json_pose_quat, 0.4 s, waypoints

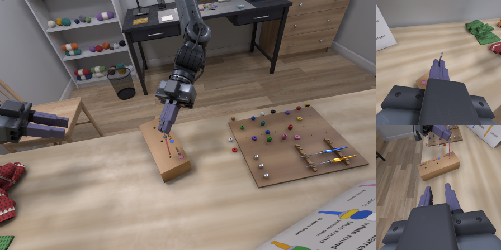R 211 -225 191, 6 85 -52, 100 -7 0, 30. L 290 27 166, 70 -57 -42, -63 -78 0, 2. Base. Camera 648 17 512, -70 14 -70, 29 95 -10
{"right": {"position": [0.211, -0.225, 0.191], "rotation": [0.331, -0.639, -0.594, -0.358], "gripper": 0.030}, "left": {"position": [0.290, 0.027, 0.166], "rotation": [0.180, 0.795, -0.283, 0.506], "gripper": 0.002}, "base": [0.000, 0.000, 0.000]}

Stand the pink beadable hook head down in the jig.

{"left": {"position": [0.291, 0.025, 0.139], "gripper": 0.000}}
